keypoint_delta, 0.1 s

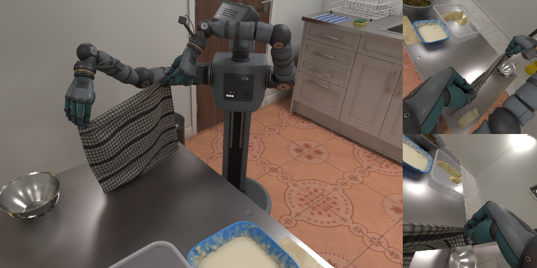R -359 509 846, -16 97 -20, 18 -17 -97, 0, tips 14 39 125, 19 51 126, 4 51 126, -12 47 122, -28 50 109. L -129 460 1071, -78 62 12, -17 -39 90, 0, tips 13 -44 124, 17 -56 127, 4 -53 127, -13 -47 122, -28 -49 109. Camera 832, 0 55 84, 100 1 0

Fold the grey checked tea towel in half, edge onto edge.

R503530485508503510508505509t504526489i500485494m501492496l500500500 L511525485513520491517519491t505477489i502520492m501509495r500500500l500500500
